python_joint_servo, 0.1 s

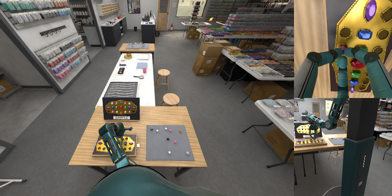R joints -17 14 93 -35 -87 -121, 492 57 60, 0 0 -100, -69 73 0, 6, tips 0 -10 152, 10 6 153, -11 6 153. Torso joints 791. Base. Head -19 45. Camera 107 -27 833, 67 -24 -71, -33 -94 0
arm.servo_j([-0.288, 0.250, 1.619, -0.609, -1.518, -2.118])
arm.gripper.move(0.006)
arm.move_thumb(0.000, -0.010, 0.152)
arm.move_index(0.010, 0.006, 0.153)
arm.move_middle(-0.011, 0.006, 0.153)
torso.move(0.791)
base.move(0.000, 0.000, 0.000)
head.move(-0.339, 0.786)

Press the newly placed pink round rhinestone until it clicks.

arm.servo_j([-0.288, 0.247, 1.608, -0.610, -1.506, -2.110])
arm.gripper.move(0.000)
arm.move_thumb(0.000, -0.005, 0.152)
arm.move_index(0.005, 0.003, 0.153)
arm.move_middle(-0.006, 0.003, 0.153)
